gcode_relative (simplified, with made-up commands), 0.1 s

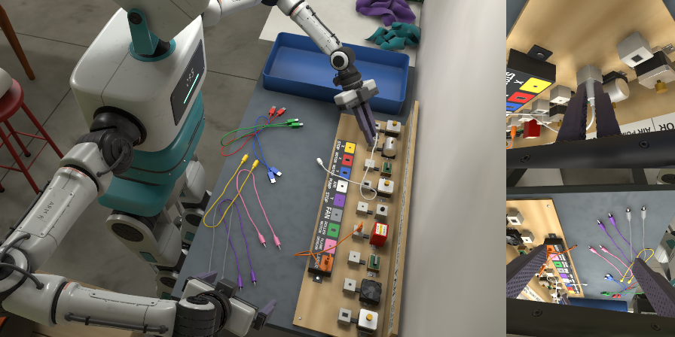R 373 -378 211, 12 56 -82, -98 21 0, 128. L 610 264 53, 53 -46 -71, 65 76 0, 11. Base. Camera 484 -726 1124, -15 58 -80, 97 26 1

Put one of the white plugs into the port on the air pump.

T2 G91 G1 X0.0 Y0.0 Z0.0 A0.0 B0.0 C0.0 S21.3
